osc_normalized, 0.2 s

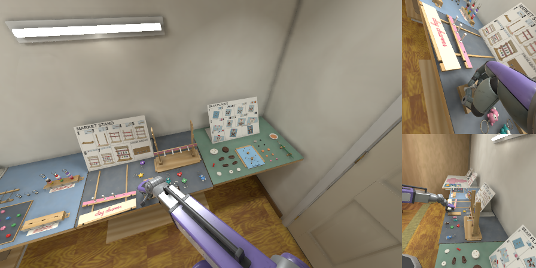R 475 493 15, 0 0 -100, 51 86 0, 0, tips 18 37 104, 20 55 103, 6 36 86, -8 31 78, -18 32 70. Base. Camera 54 175 877, 74 2 -67, 2 -100 0

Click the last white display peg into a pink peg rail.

[0.000, 0.000, 0.000, 0.000, 0.000, 0.000, 1.00, 0.000, 0.017, -0.007, 0.000, -0.013, -0.006, 0.000, -0.006, -0.012, 0.000, 0.000, -0.006, 0.012, -0.006, -0.020, 0.000, 0.000, 0.000]
